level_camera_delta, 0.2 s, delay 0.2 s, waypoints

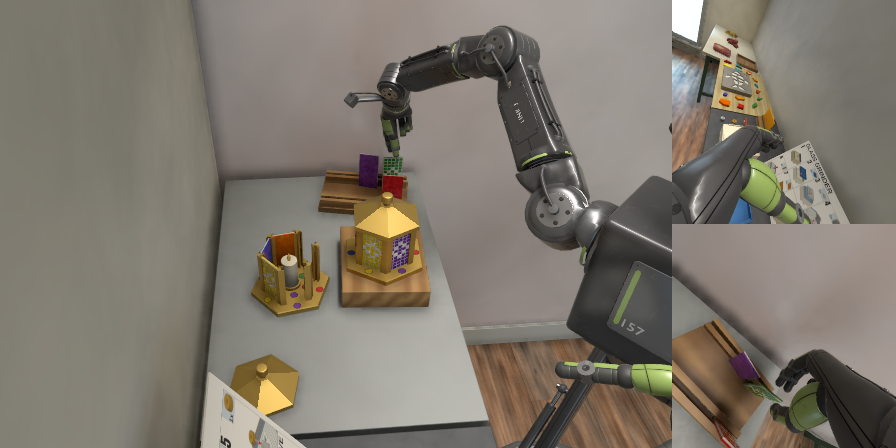R 145 843 1268, 19 96 -22, -5 23 97, 23, tips 15 28 125, 23 66 126, 6 66 126, -10 40 66, -22 40 60. L 228 507 302, -92 38 7, 1 -16 99, 96, tips 15 12 123, 21 -106 124, 4 -106 125, -13 -107 122, -28 -104 102. Base. Camera 985, 0 65 76, 100 0 0

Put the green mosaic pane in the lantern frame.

R501512500500500500488t500506500i500493500m500495500r500500500l501500499 L499500499500500500500 B500500500
